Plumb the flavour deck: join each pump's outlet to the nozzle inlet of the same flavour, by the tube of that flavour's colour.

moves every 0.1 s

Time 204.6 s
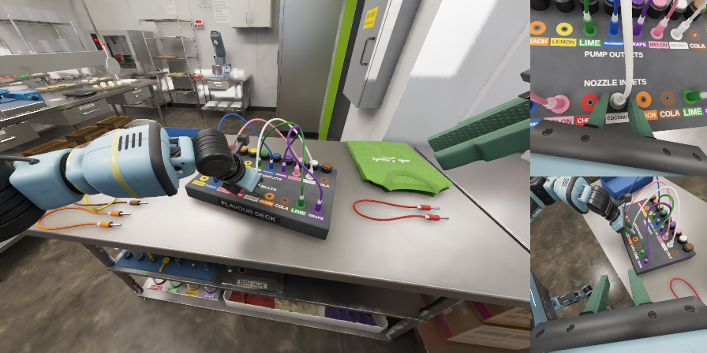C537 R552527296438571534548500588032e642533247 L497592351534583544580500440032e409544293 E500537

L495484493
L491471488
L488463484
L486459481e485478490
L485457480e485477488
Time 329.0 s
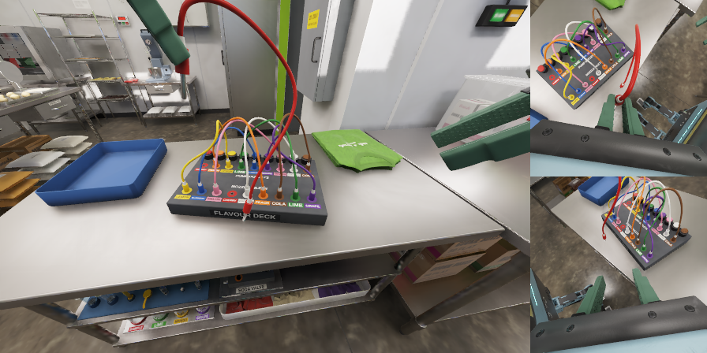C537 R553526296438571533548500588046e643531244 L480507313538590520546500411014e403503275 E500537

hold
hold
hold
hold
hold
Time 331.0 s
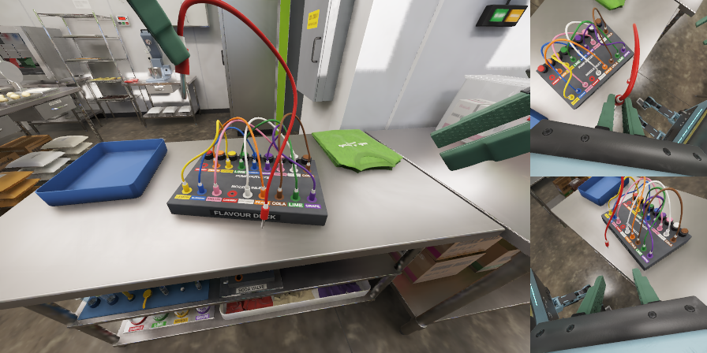C537 R553526296438571533548500588046e643531244 L480507313538590520546500411014e403503275 E500537

hold
hold
hold
hold
hold
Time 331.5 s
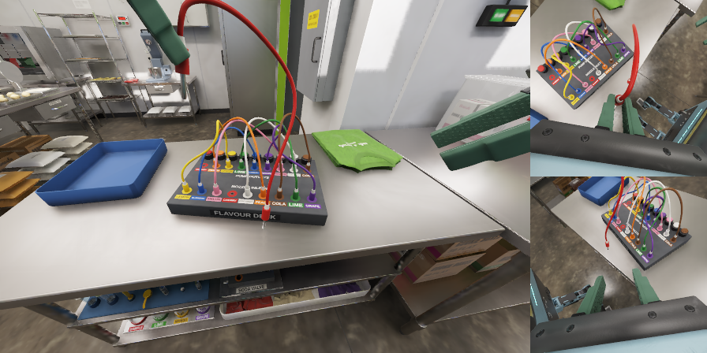C537 R553526296438571533548500588046e643531244 L480507313538590520546500411014e403503275 E500537

hold
hold
hold
R492510501499500500500
R483522503497500500500
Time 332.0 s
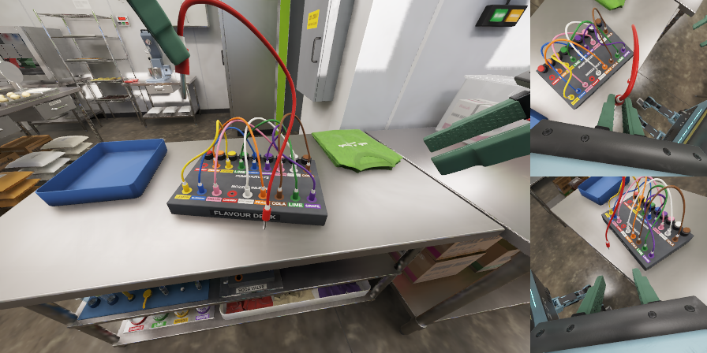C537 R552528296438571533548501588046e642531245 L480507313538590520546500411014e403503275 E500537

R475531505496500500500
R471535505496501499500
R469537505495501499500
R468539505495500500500e488502523
R468540506495500500500e486501524
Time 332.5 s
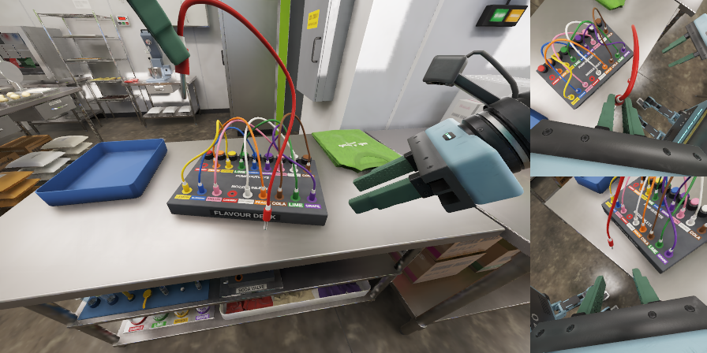C537 R536547299439574527549508587046e637532256 L480507313538590520546500411014e403503275 E500537

R468540506495501500500
R468538506495501500500
R469535507496500500500
R472529508497500499500
R475523509497501499500
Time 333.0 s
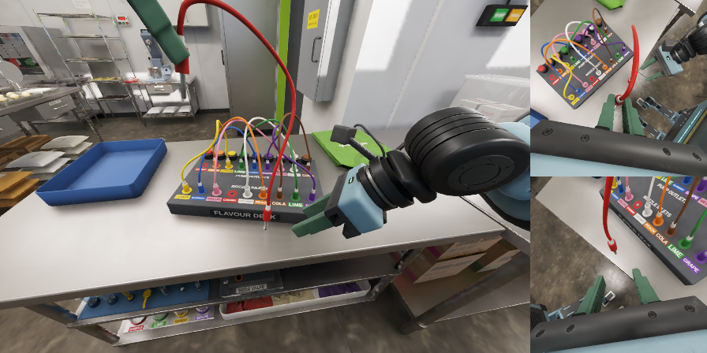C537 R518568303440577521550515586046e627535271 L480507313538590520547500411014e403503275 E500537

R479517508498501500500e482502518
R485512507498500500500e488501512
R492506504
hold
R500500500
hold
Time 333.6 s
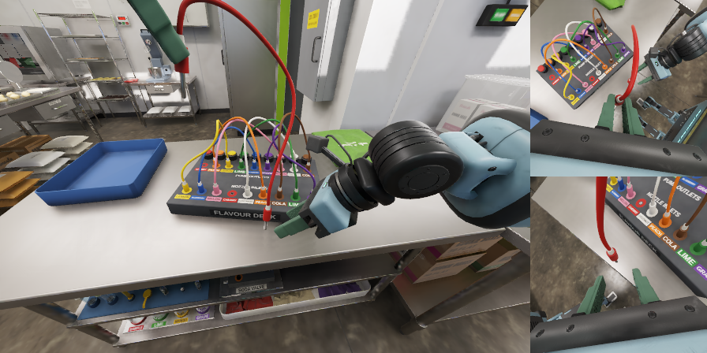C537 R512572306440578519550517585046e621536277 L480507313538590520546500411014e403503275 E500537

R499500501
R491498505
R484496509
R482496510
R484497510
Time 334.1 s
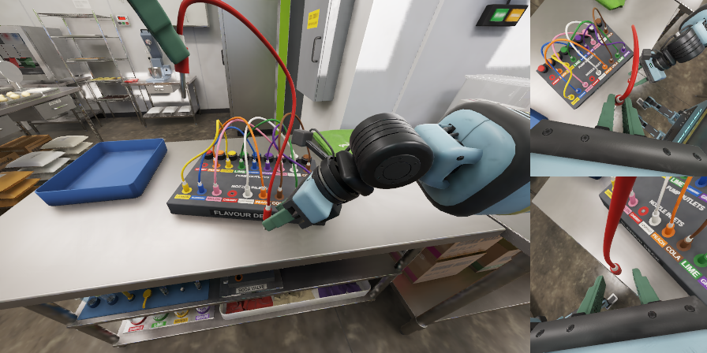C537 R506571309440578519550517585046e615535281 L480507313538590520546500411014e403503275 E500537

R487498508501500500500
R490499506
R494500503
R498500501
hold
hold
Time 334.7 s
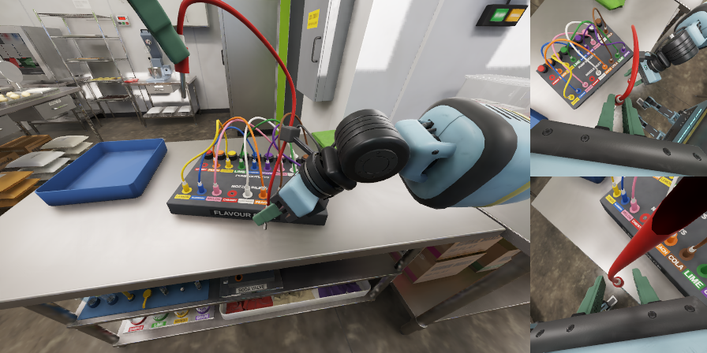C537 R502570312440578519550517585046e611535284 L480507313538590520546500411014e403503275 E500537

hold
R500500500500500500460
R500500500500500500460
R500500500500500500461
hold
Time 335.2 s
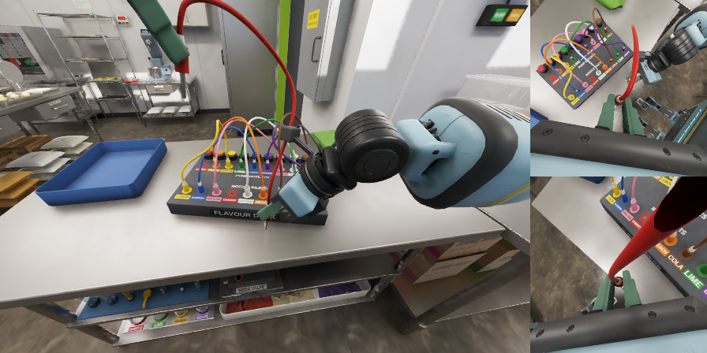C537 R502570312440578519550517585015e611535284 L480507313538590520546500411014e403503275 E500537

hold
hold
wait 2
R498498505500503499500 L493510506501498499500
R496496509501505499500 L485520513501497498500
R493495512501506498500e489488504 L477529519501496498500
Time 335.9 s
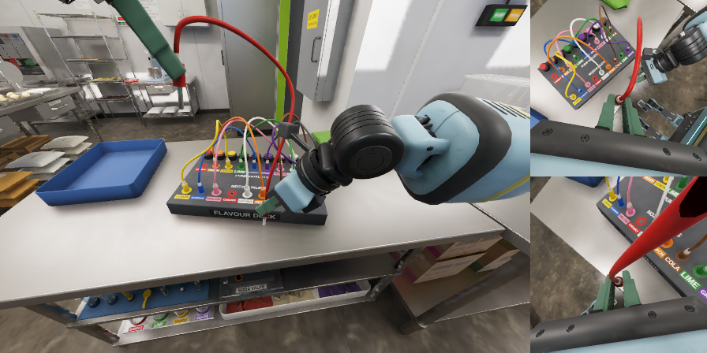C537 R501569314442578523554516583014e609534285 L476513317539589522549500413014e399507275 E500537

R492494513501507498500 L474533521502495497500
R492493514502508498500 L473536522502494497500
R491494514502509498500 L472537523502494497500
R489493516502510498500 L472537524502494497500e476525491
R488493516502510498500 L471538524502494497500e478522489
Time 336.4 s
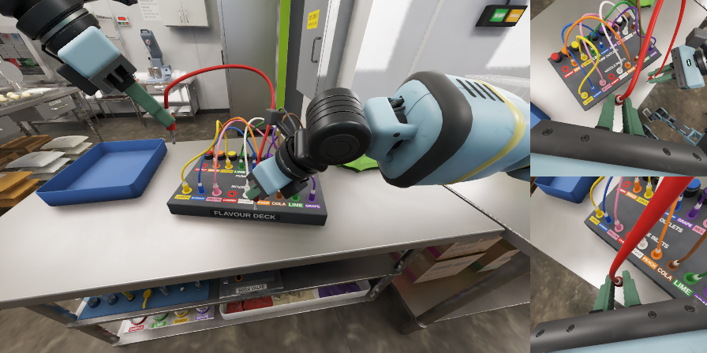C537 R496566322450580534567511573014e601528288 L461533330541586530559500419014e386521272 E500537

R487493515502510498500 L471537524502494497500
R486493514502510498500 L472537526502494497500
R486494513502509498500 L475535529502495498500
R486495511502509498500 L478533534502495498500
R487495510502508498500 L484529540502496498500
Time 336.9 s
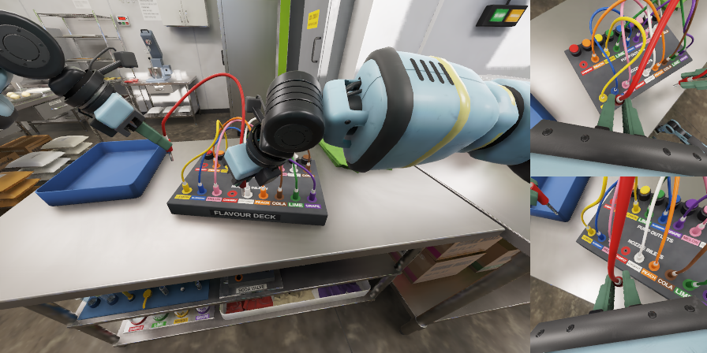C537 R488563329460580544579506560014e588522291 L448552346542583537566500425014e379533270 E500537

R488496509501508498500e479489501 L488526544501497499500e510509514
R488496509501507499500 L491524546501498500500e516506518
R489496507502507499500 L493521547501498500500e521507522
R490496506502506499500 L495521547501498499500e524509523
R490496506501506499500 L496521545e527509523
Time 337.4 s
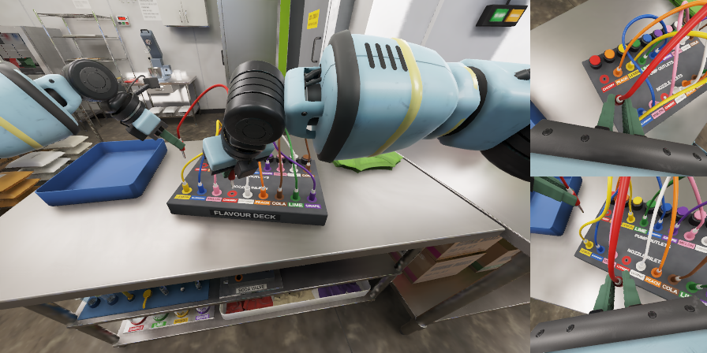C537 R483561333468580550586503551014e577518292 L444563369542582539569500427014e388538280 E500537

R491498506501505499500 L500523539501499500500e527508521
R492497506501505499500 L506522533501499500500
R493498505501504499500 L510521526
R493497504501504499500 L512518520
R495498503501503499500 L511515514
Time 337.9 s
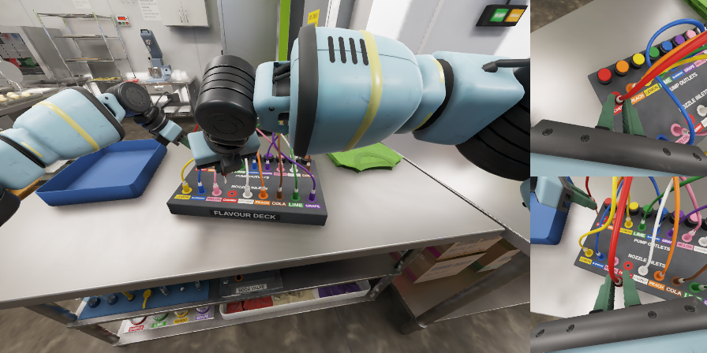C537 R478560336475580554591500542014e569516292 L447576386542582540569500428014e402543290 E500537

R495498503501503500500 L509512510
L505506505
hold
L500500500
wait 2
L500503500
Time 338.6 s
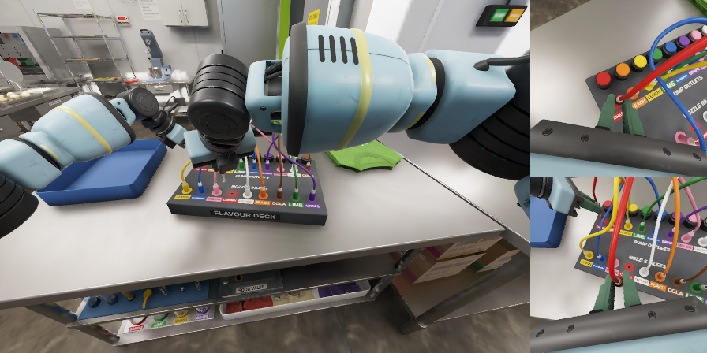C537 R477559336475580555592500540014e567516292 L449579388541582540570500428014e406544292 E500537

L500506500
L500507500
L500506501
L500506500
L501507500
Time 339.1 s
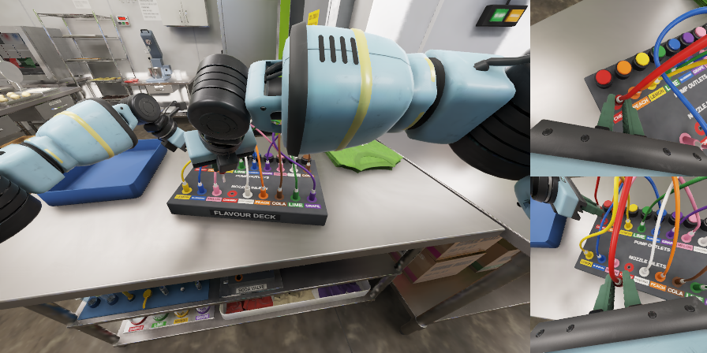C537 R477559336475580555592500540014e567516292 L449582388542582540570500428014e406546292 E500537

L500508500
L500508500
L500505500
hold
hold
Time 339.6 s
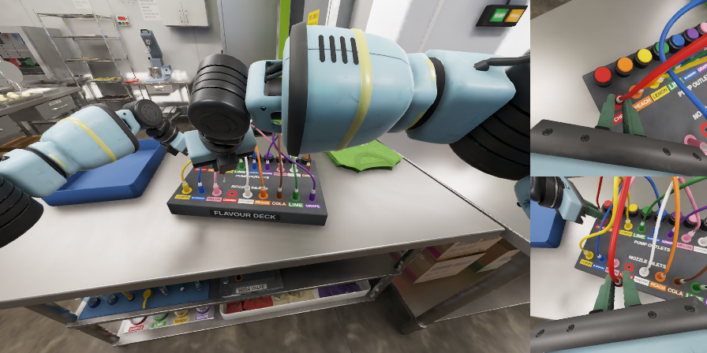C537 R477559336475580555592500540014e567516292 L449585388542581540570500428014e405548292 E500537

L500506500
L500513500
L500518500
L500524500
L500525500
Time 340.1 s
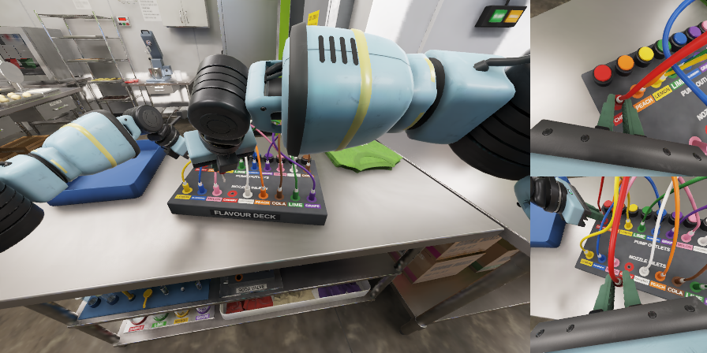C537 R477559337475580555592500540014e567516292 L449588389543580542570501428014e404550292 E500537

L500529500
L500532500
L499535500
Le506507503
R499501503 L500530500
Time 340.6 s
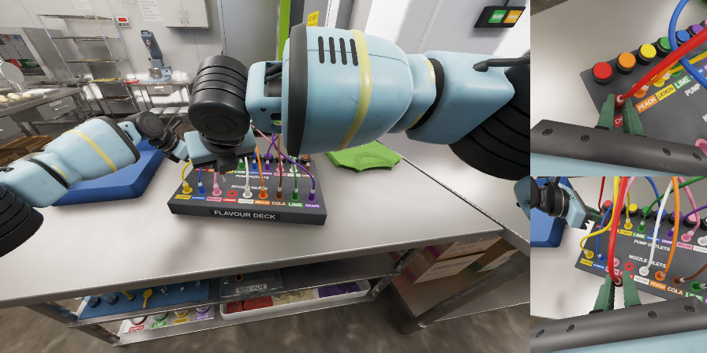C537 R477559337475580555592500540014e567516293 L449590389544579543570501428014e403552292 E500537

hold
hold
L499528499
L499531499
hold
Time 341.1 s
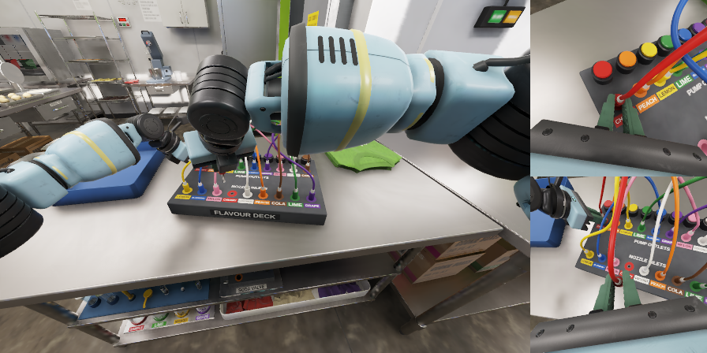C537 R477559337475580555592500540014e567516293 L449592389544578544570501429014e403552292 E500537

hold
L499520499
L499512499
L499505499
L499500499
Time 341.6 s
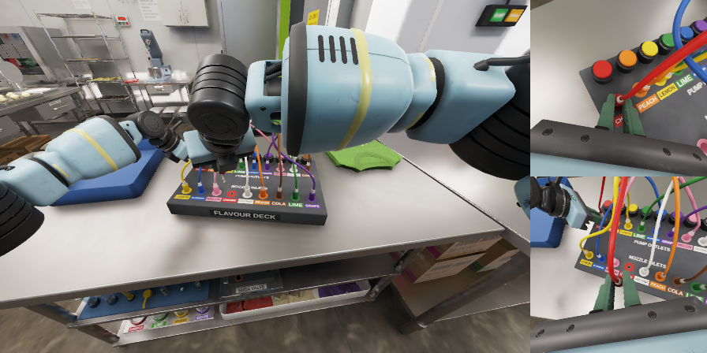C537 R477559336475580555592500540014e567516292 L449591388542581541570500428014e404551291 E500537

L499499499
hold
hold
hold
L500500500500500500500
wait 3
L499500499500500500518
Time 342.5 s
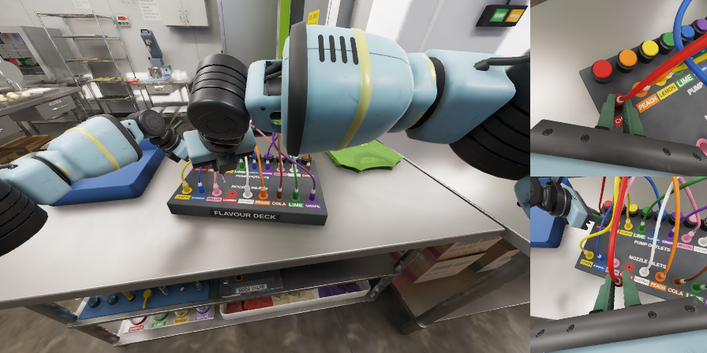C537 R477559336475580555592500540014e567516292 L449591388542581541570500428014e405551291 E500537

hold
hold
L501500500
hold
hold
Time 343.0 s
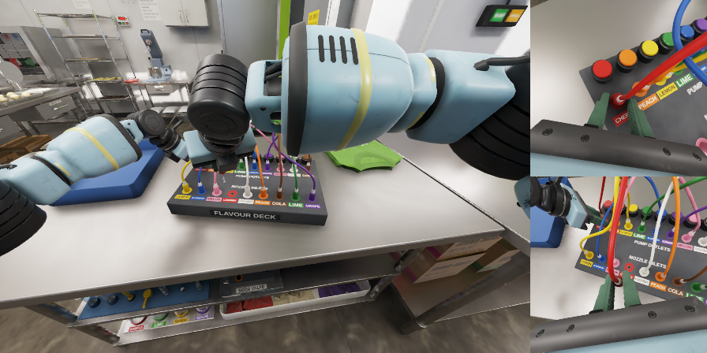C537 R477559336475580555592500540014e567516292 L449591388542581541570500428032e405551291 E500537

L498496498
L493485493
R500501500500501499500 L488472488
R500505501500503499500 L486462485
R499508502500504500500 L488459479
